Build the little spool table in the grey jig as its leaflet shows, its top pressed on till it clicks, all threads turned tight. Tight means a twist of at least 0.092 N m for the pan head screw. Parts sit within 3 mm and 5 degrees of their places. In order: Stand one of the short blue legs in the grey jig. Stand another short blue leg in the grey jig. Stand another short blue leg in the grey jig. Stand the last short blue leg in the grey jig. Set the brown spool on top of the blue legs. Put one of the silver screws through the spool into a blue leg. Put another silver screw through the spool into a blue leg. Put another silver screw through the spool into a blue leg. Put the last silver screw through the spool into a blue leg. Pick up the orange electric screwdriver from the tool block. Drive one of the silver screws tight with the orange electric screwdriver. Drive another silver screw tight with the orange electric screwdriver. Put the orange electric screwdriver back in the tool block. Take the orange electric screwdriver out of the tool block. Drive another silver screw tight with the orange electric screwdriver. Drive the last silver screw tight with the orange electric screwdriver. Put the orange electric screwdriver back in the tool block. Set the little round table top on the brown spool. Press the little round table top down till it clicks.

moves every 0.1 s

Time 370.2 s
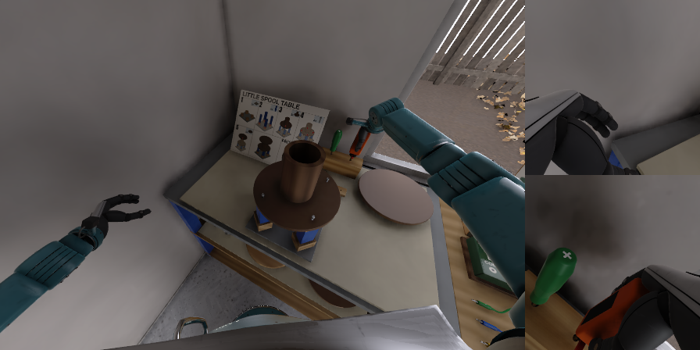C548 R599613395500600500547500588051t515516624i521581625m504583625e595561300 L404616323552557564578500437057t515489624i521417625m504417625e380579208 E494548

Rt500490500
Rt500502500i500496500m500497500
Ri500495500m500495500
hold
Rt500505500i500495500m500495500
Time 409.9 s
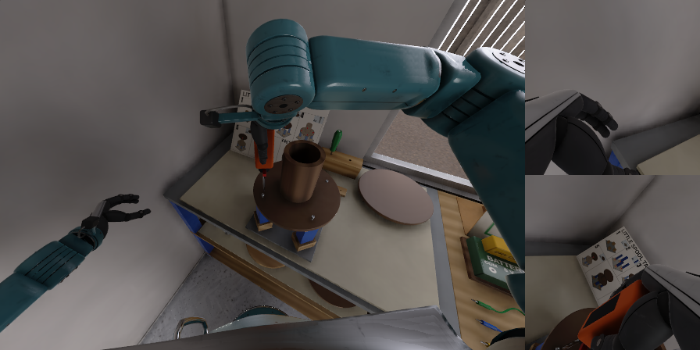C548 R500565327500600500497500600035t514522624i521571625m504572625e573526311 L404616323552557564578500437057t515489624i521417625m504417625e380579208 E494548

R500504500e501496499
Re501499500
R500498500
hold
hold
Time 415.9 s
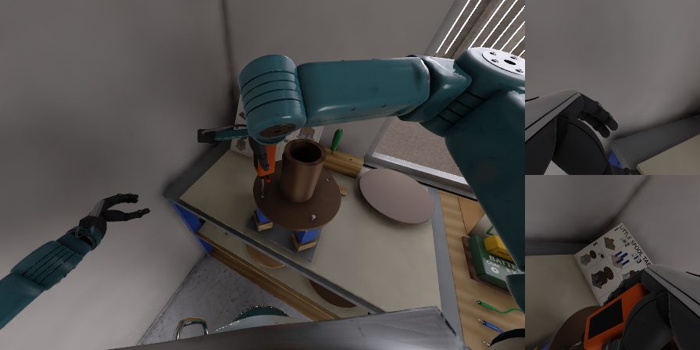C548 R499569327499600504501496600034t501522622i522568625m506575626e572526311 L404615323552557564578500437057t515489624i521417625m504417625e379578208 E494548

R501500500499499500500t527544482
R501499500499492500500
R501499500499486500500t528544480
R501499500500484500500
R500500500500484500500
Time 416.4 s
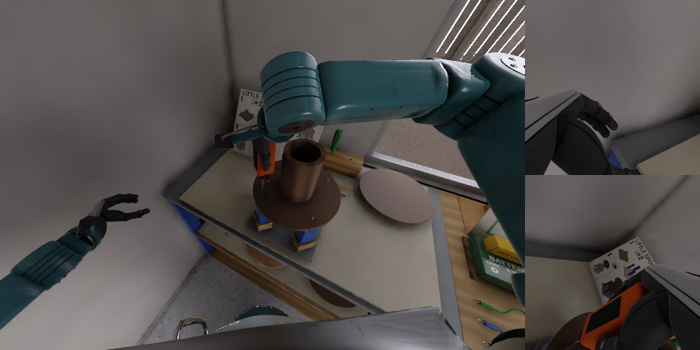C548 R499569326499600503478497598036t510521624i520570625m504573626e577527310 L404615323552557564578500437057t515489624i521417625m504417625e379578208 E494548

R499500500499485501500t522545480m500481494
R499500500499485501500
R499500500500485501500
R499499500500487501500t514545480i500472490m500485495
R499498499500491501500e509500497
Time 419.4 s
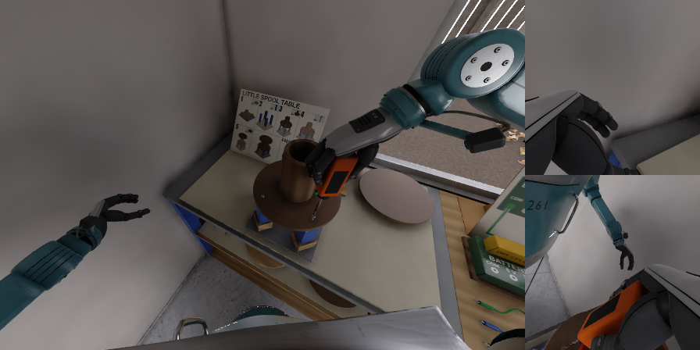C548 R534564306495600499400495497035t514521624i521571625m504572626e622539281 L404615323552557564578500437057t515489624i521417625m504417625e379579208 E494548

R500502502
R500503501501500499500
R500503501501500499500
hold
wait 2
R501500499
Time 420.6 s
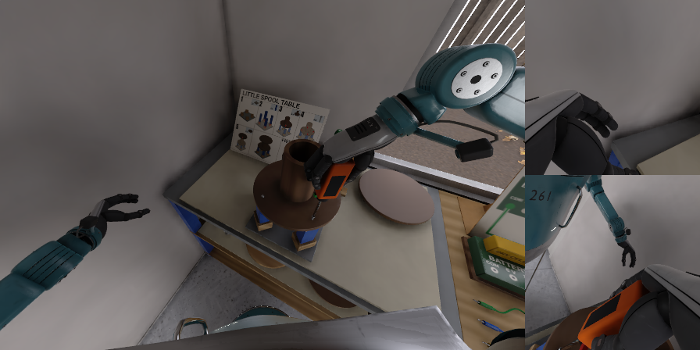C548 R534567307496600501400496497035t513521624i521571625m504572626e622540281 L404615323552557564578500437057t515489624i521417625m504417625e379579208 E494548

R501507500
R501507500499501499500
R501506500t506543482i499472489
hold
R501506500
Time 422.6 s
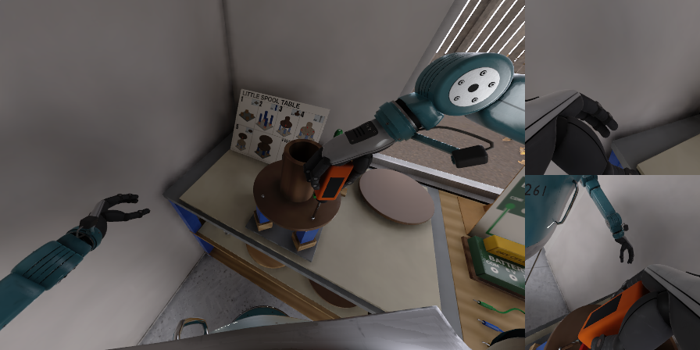C548 R534569307496600501400496501035t514521624i519571625m503572625e623540280 L404615323552557564578500437057t515489624i521417625m504417625e379579208 E494548

hold
R500506500
R500506500500501500500
hold
R501506500499501499500
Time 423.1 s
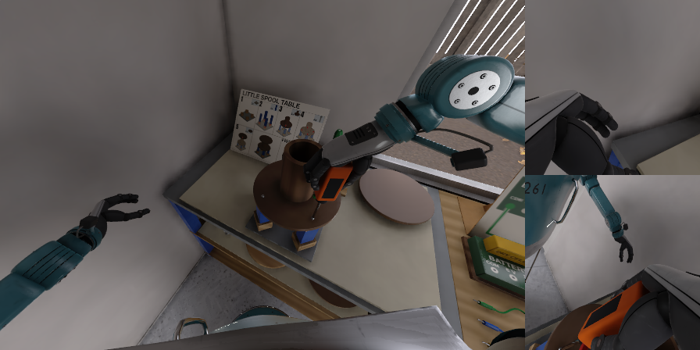C548 R534569307496600502400496502035t514521624i519571625m503572625e623540280 L404615323552557564578500437057t515489624i521417625m504417625e379579208 E494548

hold
R500506500
R501506500
R501506500500501500500
R501506500
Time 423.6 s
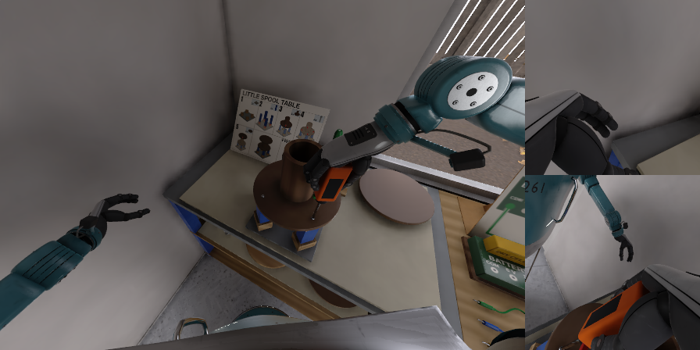C548 R534570307496600501400496503035t514521624i519571625m503572625e623540280 L404615323552557564578500437057t515489624i521417625m504417625e379579208 E494548

hold
R501506500499501500500
hold
hold
Rt511543482i501473490
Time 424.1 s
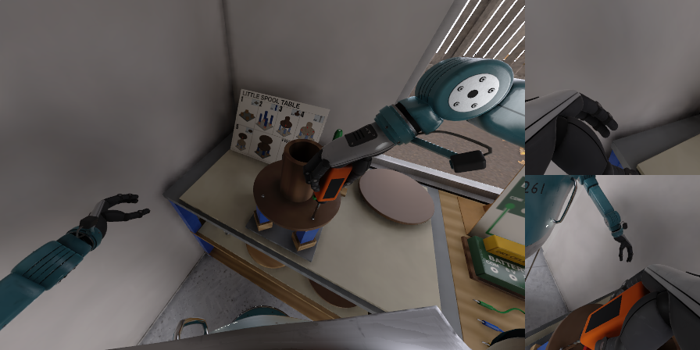C548 R534570306496600501400496503035t508521624i519570625m504573625e623540279 L404615323552557564578500437057t515489624i521417625m504417625e379579208 E494548

R500499501500500500500
Rt516543483i500474491m500480493
R500500502t520542483i498476491
Rt523543483i498478492m498478492
Rt524543482
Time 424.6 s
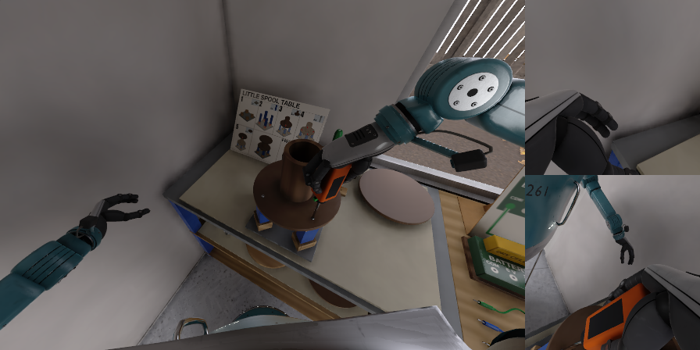C548 R534570306495600501400495501034t501522623i523567624m506575626e623541279 L404615323552557564578500437057t515489624i521417625m504417625e379579208 E494548

R501499502500499499500t525544482
R501499502500491499500t526544482
R501499501500485499500
R501499500500484500500t524545480i496476491m499479492
R501499500500485500500
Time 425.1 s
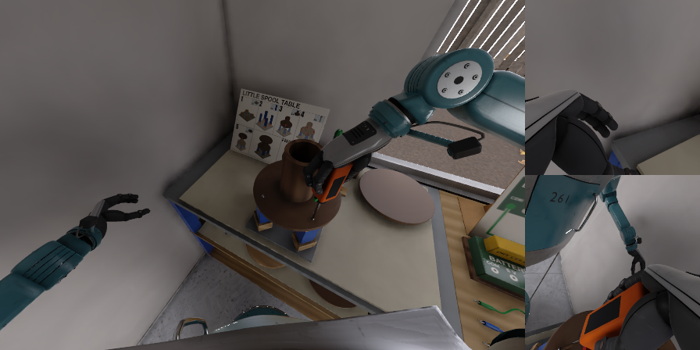C548 R534569307496600500402496481036t510521624i523569625m504573626e620542283 L404615323551558564578500437057t515489624i521417625m504417625e379579208 E494548

R501500499500485500500
R501500499499485500500t518545480i499473490m500482493
R501500500499484499500
R501499500500487499500t513545480m501484494
R501498499500492500500
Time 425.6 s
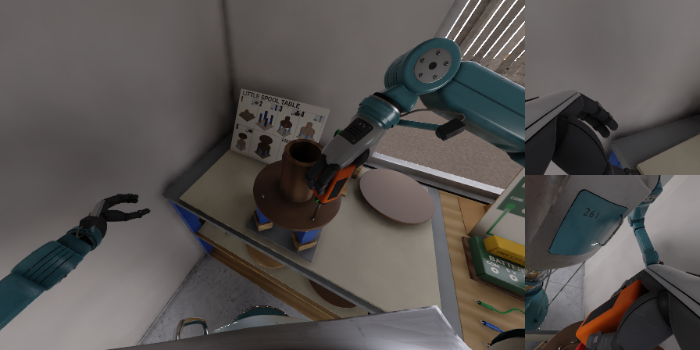C548 R535569307497600499412496453035t521521624i519571625m502570625e615543289 L404615323551557564578500437057t515489624i521417625m504417625e379579208 E494548

R501496499500494500500t507544480m501487495
R501494499499494500500
R500489500500493500500t504544481
R499484499500492500500e494492507
R501481500500495500500t501544481i502471489
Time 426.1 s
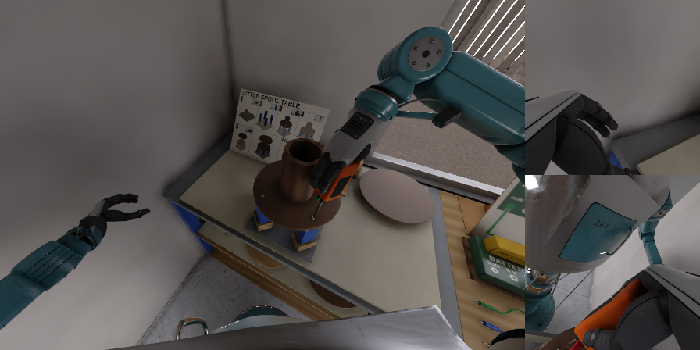C548 R535566307496600498420496441033t526521624i518571625m502568624e612542292 L404615323551557564578500437057t515489624i521417625m504417625e379579208 E494548

R506483503500502500500t497543482i502471489m502490496
R515488508500510500500
R524494512500519500500t496543482
R529500515500525500500
R530502517500527500500t497543482i498471489m500487495
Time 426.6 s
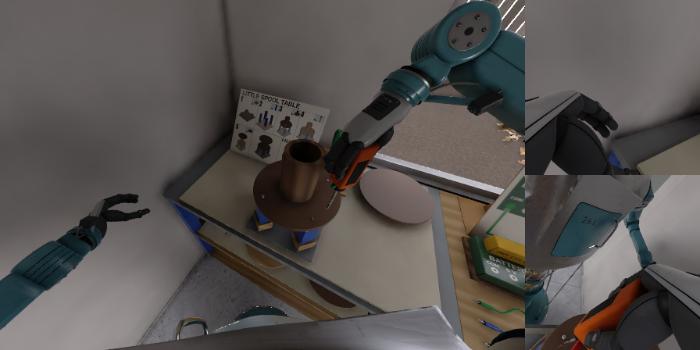C548 R542561311496600499410496456035t523521624i523571625m503570625e619540285 L404615323552557564578500437057t515489624i521417625m504417625e379579208 E494548

R530502519500527499500
R529502520501527499500
R528502520501527500500
R527502520501526500500
R525502521501526500500
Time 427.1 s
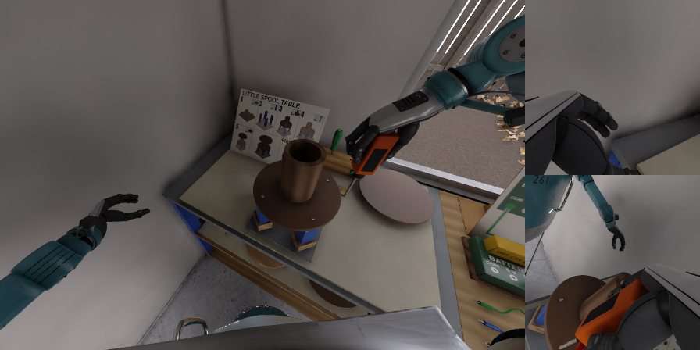C548 R559563322496600501400496509035t519521624i524571625m503571625e628539271 L404615323552557564578500437057t515489624i521417625m504417625e379579208 E494548

R524501522501527500500
R524501523500527500500t501543482i497472490m501485494
R523502523500527500500
R522502524501527500500
R521502524501527499500
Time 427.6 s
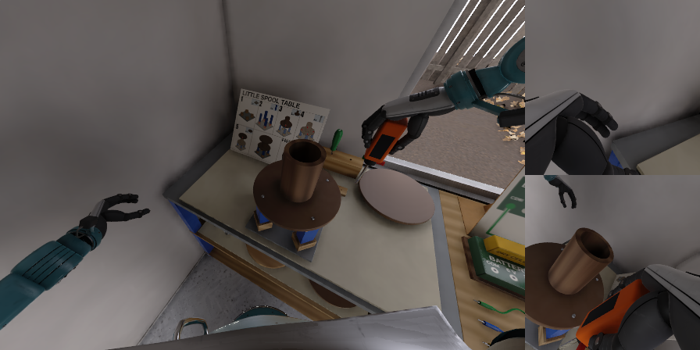C548 R571564335497600504417496555035t517521624i524571625m503572625e631538264 L404615323552557564578500437057t515489624i521417625m504417625e379579208 E494548

R520502525501527499500
R518501526501527500500
R518501526501527500500e498496506
R517502527501527500500
R516501527501526500500
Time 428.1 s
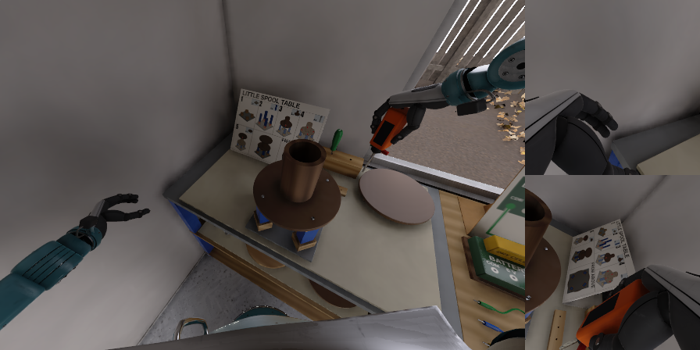C548 R581566347500600505449496586035t516521624i524571625m503572625e630537266 L404615323551557564578500437057t515489624i521417625m504417625e379579208 E494548

R515502528500526500500
R515501529501527500500
R514501529501527499500
R513501530501527499500
R512502531501527500500
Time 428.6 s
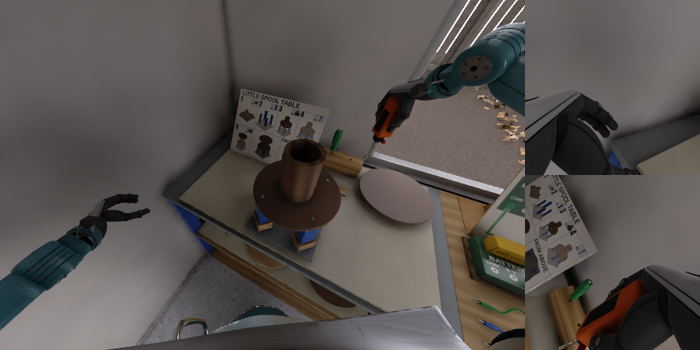C548 R590567364502600505500495600035t516521624i524571625m503572625e625539276 L404615323551557564578500437057t515489624i521417625m504417625e379579208 E494548

R511502532501527500500
R509502532500527499500
R508502533500527499500
R507502534501527500500
R506502535501527500500
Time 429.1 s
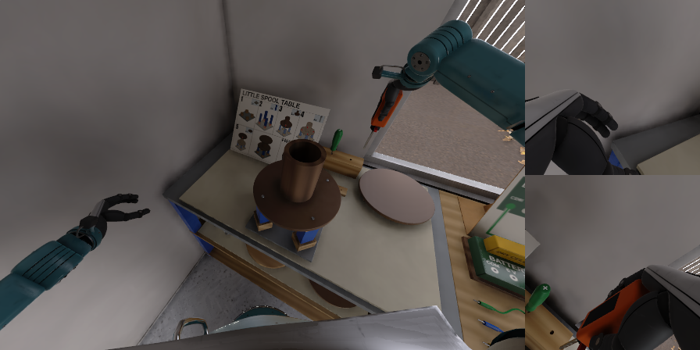C548 R595569382504600504548494588035t516521624i524571625m503572625e611539293 L404615323551558564578500437057t515489624i521417625m504417625e379579208 E494548

R505503535500527499500t502543482i496472489m501483494
R503507532500524499500
R501514525501518499500
R501521515501512499500
R500525507
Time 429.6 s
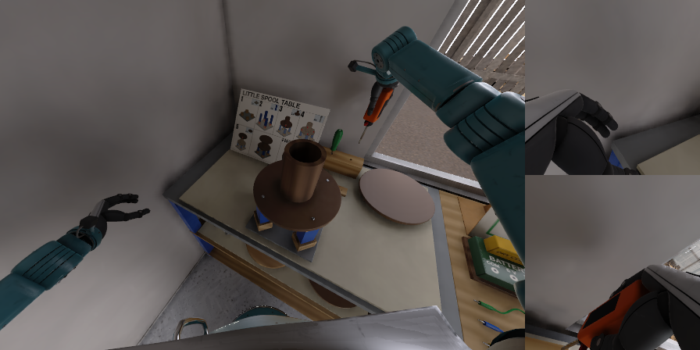C548 R597574395506600503576494565035t515521624i521571625m503572625e589538307 L404615323551558564578500437057t515489624i521417625m504417625e379579208 E494548

R500527502e497509501
R500527500500500500500
R500526499
R499524500
R499517500
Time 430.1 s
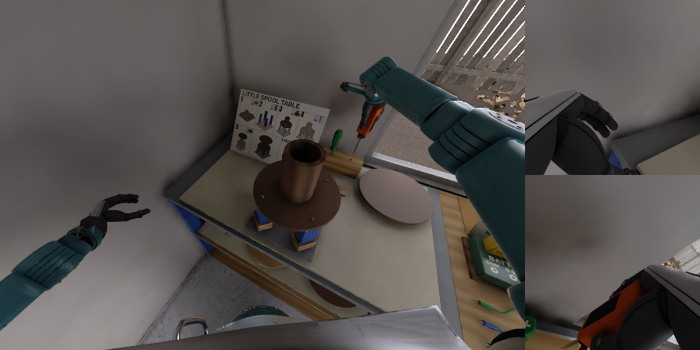C548 R598590397506600503578493562035t515521624i521571625m503572625e588544307 L404615323551558564578500437057t515489624i521417625m504417625e379579208 E494548

R499507500
hold
hold
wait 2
R500499499500499500500
R500500499500497500500
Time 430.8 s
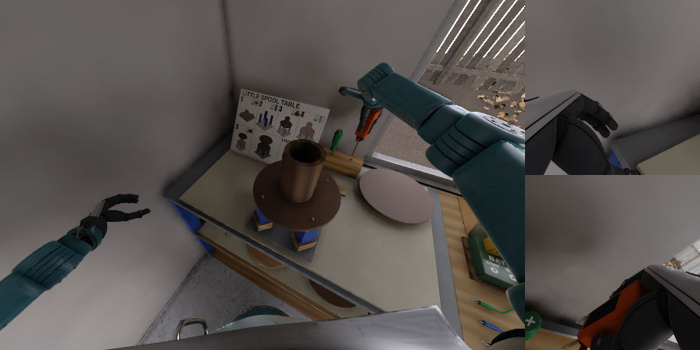C548 R597592397506600503577493563035t515521624i521571625m503572625e588546307 L404615323552557564578500437057t515489624i521417625m504417625e379579208 E494548

R501500499500496501500
R501500499500495501500
R500500499500494500500
R500500499500495500500
R501500499499495501500
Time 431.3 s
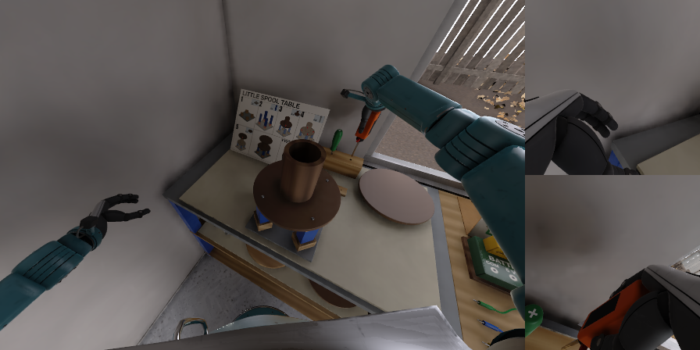C548 R598592396505600503572494569035t514521624i521571625m503572625e592546305 L404615323552557564578500437057t515489624i521417625m504417625e379579208 E494548

R500501499499495501500
R500501499500495501500
R500500499500495500500
R501500499500495500500
R500500499500494501500
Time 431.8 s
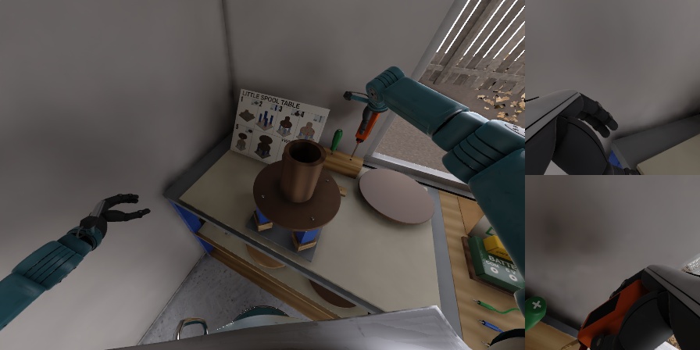C548 R598593396504600503565495576035t514521624i521571625m503572625e595547303 L404615323552557564578500437057t515489624i521417625m504417625e379579208 E494548

R500500499500494501500
R501500499500495500500
R500500499500495500500
R500500499500495501500
R501500499500495501500
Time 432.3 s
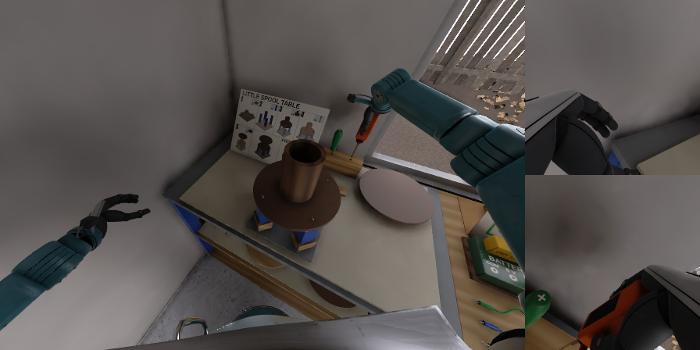C548 R598594395503600503557496582035t514521624i521571625m503572625e598548302 L404615323552557564578500437057t515489624i521417625m504417625e379579208 E494548

R501501499500495501500
R500501499500495500500
R500501499500495500500
R500502499500496500500
R500504499
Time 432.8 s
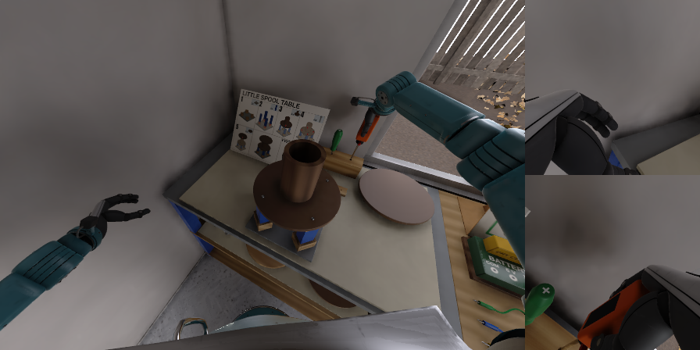C548 R598595395502600503550496587035t514521624i521571625m503572625e600549300 L404615323552557564578500437057t515489624i521417625m504417625e379579208 E494548

R500504500
R500504500
R499504500
hold
hold
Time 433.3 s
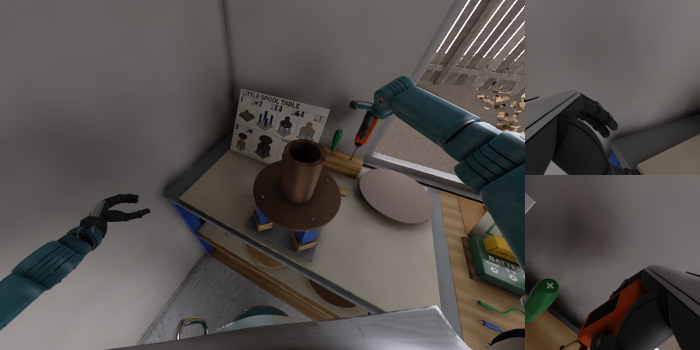C548 R598598395502600503549496587035t514521624i521571625m503572625e600550300 L404615323551557564578500437057t515489624i521417625m504417625e379579208 E494548

hold
R500506500
R500515500
R500521499e499506500
R500522499e498507501
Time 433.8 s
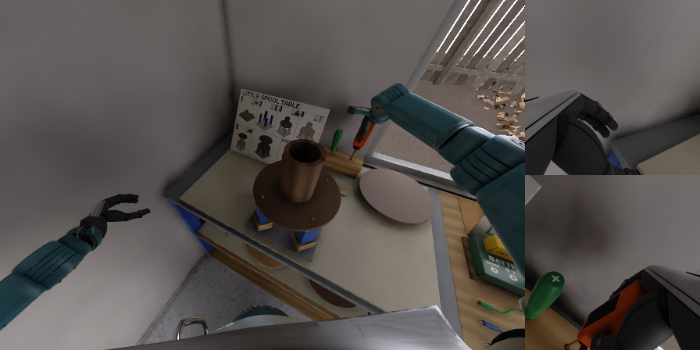C548 R598603395502600503549496587035t514521624i521571625m503572625e600552300 L404615323551557564578500437057t515489624i521417625m504417625e379579208 E494548

R501521499e497508501
R500519500t502533489i500478493m501487496e496507500
R500511500t500512498i500492499m500495499
Rt500499500i500501500m500501500
Rt500499500i499502500m500501500
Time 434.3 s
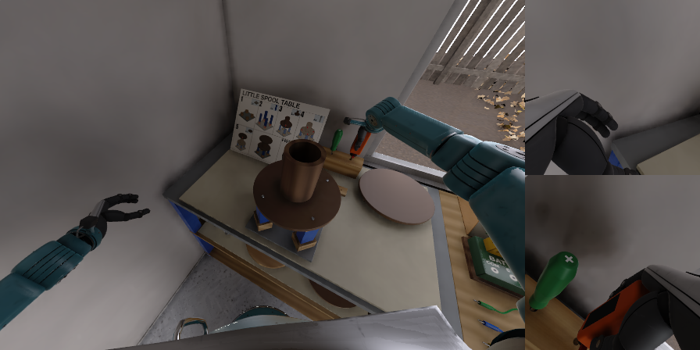C548 R598611395502600503549496587038t514519625i521572626m503573626e598555300 L404615323552558564578500437057t515489624i521417625m504417625e379579208 E494548

Rt500499500i499502500m500502500
Rt500499500i500502500m500502500
Rt500495499i500505500m500505499
Rt501491499i500510500m500510499
Rt501492500i500509500m501508500
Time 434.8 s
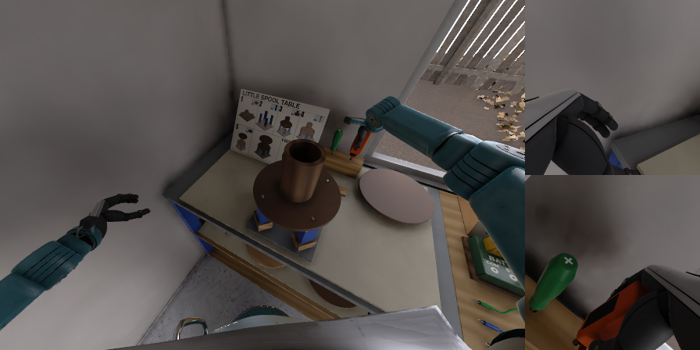C548 R598611395502600503549496587049t514514624i521578626m503579625e598554300 L404615323552557564578500437057t515489624i521417625m504417625e379579208 E494548

Rt501496500i500505500m501504500
R500498500i501500500
R500490500t500501500i500499500m500499500
R500478500t500501500
R500466500
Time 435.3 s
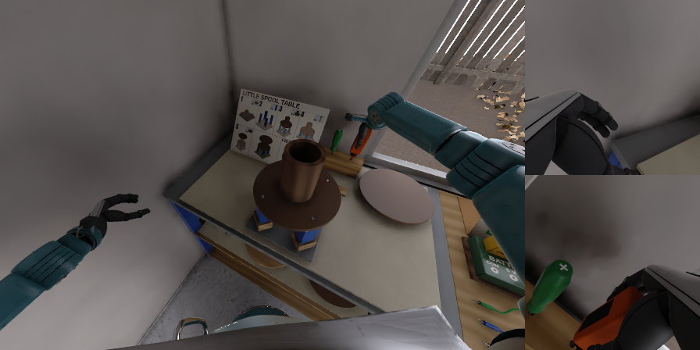C548 R598606395502600503549496587057t515510624i521582626m504583625e599553300 L404615323552557564578500437057t515489624i521417625m504417625e379579208 E494548

R500458500
R500455500499500501500
R496456500499500502500t500503500i500498500m500497500
R480471499501502507500t500509500i500492500m500492500
R462488498502504513500t500512500i500488500m500488500e499497500
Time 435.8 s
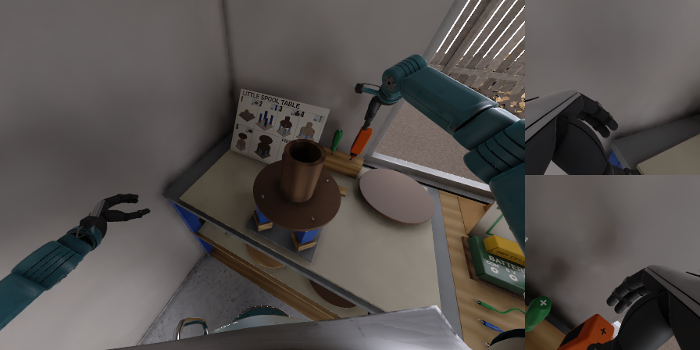C548 R595585395497600504550498586052t515513624i521580626m504580625e601545301 L404615323552557564578500437057t515489624i521417625m504417625e379579208 E494548

R452501497502506518500t500512500i500488500m500488500e498503501
R448506497503507521500t500509500i500494500m500495500
R448508496503508523500t500502500i500496500m500496500
R452507495502509524500t500502500
R459506493501511524500i500496499
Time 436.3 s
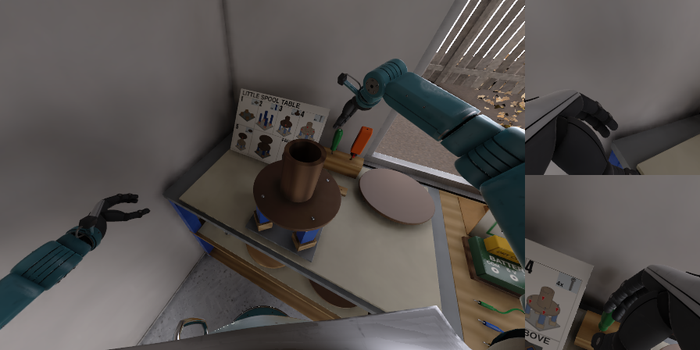C548 R567587393461592511559515579029t515525624i521568626m504568625e600549301 L404615323552557564578500437057t515489624i521417625m504417625e379578208 E494548

R467505492501513524500t501509498i500492498m500496499
R477505491500514523500t500501500i500499500m500499500
R487505490499515522500i500502500
R495506489499516522500i500504501m500502500e514510487
R502507488498518521500
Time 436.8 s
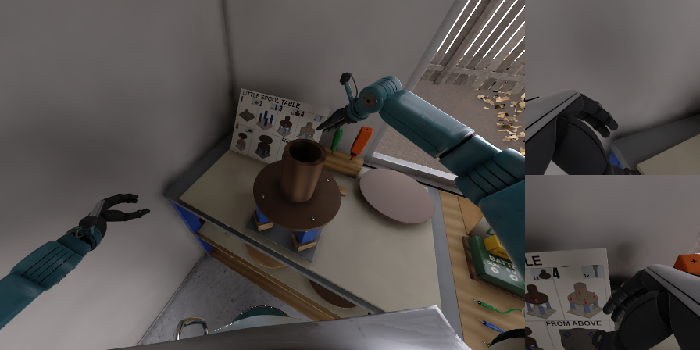C548 R555589389432569526566542562025t515527624i521566625m504567625e604557296 L404615323552557564578500437057t515489624i521417625m504417625e379578208 E494548

R509508487497518520500
R514510487496519519500
R519512486496520518500
R522514483496520517500
R526516480495520516500
